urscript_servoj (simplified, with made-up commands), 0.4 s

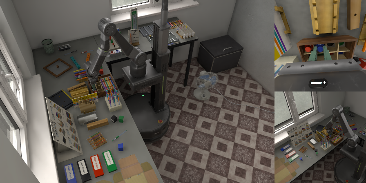R joints -8 41 105 0 34 12, 470 -9 63, 0 0 -100, -6 -100 0, 20. Torso joints 415. Base. Camera 735 1463 1514, -28 -63 -72, -90 43 -2
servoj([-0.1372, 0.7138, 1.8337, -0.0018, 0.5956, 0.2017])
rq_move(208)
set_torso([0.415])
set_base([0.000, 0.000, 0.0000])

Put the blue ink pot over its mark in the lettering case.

servoj([-0.1379, 0.7303, 1.8334, -0.0016, 0.5800, 0.2023])
rq_move(173)
set_base([0.000, 0.000, -0.0001])
